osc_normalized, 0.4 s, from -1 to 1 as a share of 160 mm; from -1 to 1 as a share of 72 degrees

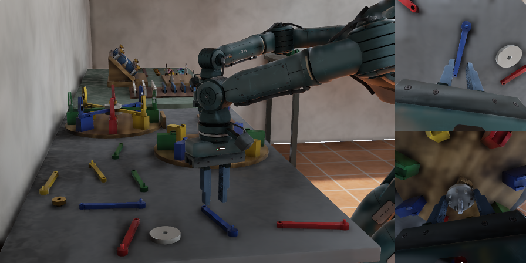R 534 -38 65, -1 1 -100, -46 -89 0, 56. L 430 454 52, 0 0 -100, 80 60 0, 26. Base. Camera 256 1394 427, 21 -95 -24, -98 -22 0

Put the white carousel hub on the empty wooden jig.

[0.002, 0.005, -0.036, 0.000, 0.000, 0.000, 0.15, 0.000, 0.000, 0.000, 0.000, 0.000, 0.000, 0.53, 0.000, 0.000, 0.000]
